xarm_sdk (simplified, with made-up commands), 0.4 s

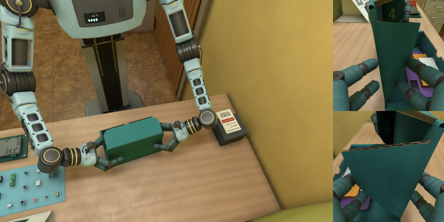R 490 -114 119, 5 90 -44, 100 -5 0, 66, tips 18 -43 131, 19 40 131, -19 39 131, -19 -40 131. L 510 50 119, -10 -89 -44, -99 11 0, 38, tips 19 32 131, 19 -22 129, -19 -21 129, -19 21 129. Base. Camera 791 -126 915, -43 29 -86, 40 91 11
right.set_servo_cartesian([489.7, -114.0, 119.1, 179.8, -64.0, 87.1])
right.set_gripper_position(504)
right.move_thumb(18.4, -42.6, 130.8)
right.move_index(18.6, 39.9, 131.0)
right.move_middle(-18.6, 39.5, 131.0)
right.move_ring(-18.6, -39.9, 131.4)
left.set_servo_cartesian([509.6, 50.0, 119.0, -179.4, -64.2, -97.1])
left.set_gripper_position(291)
left.move_thumb(18.8, 32.2, 130.6)
left.move_index(18.6, -22.2, 129.0)
left.move_middle(-18.6, -21.3, 128.9)
left.move_ring(-18.6, 20.7, 128.6)
base.move(0.0, 0.0, 0.0)

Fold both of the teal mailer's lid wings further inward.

right.set_servo_cartesian([488.2, -117.0, 119.4, 175.3, -63.9, 90.1])
right.set_gripper_position(501)
right.move_thumb(18.4, -41.6, 130.8)
right.move_index(18.6, 40.4, 131.3)
right.move_middle(-18.6, 40.1, 130.7)
right.move_ring(-18.6, -39.8, 131.5)
left.set_servo_cartesian([507.5, 52.4, 119.5, -174.9, -64.1, -100.9])
left.set_gripper_position(503)
left.move_thumb(18.8, 41.3, 131.1)
left.move_index(18.6, -40.3, 131.4)
left.move_middle(-18.6, -40.9, 131.4)
left.move_ring(-18.6, 41.2, 131.3)
base.move(0.1, 0.1, 0.0)
